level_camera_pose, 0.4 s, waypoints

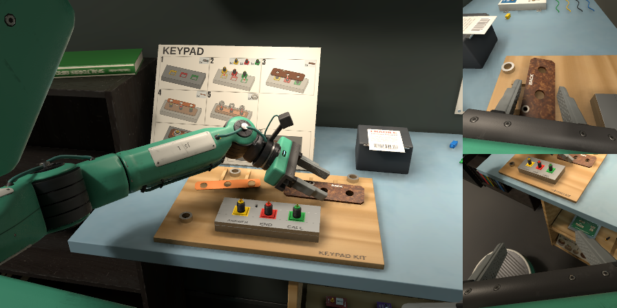R 222 339 323, -37 68 63, 88 4 48, 110. L 177 484 774, 86 49 -13, -25 20 -95, 57. Camera 523, -2 46 89, 100 3 0
R555585331463568563588504548110 L544621444586549487475520405057

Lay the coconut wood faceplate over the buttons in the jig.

R555585331463568563588503548110 L544622444586549487475520405057
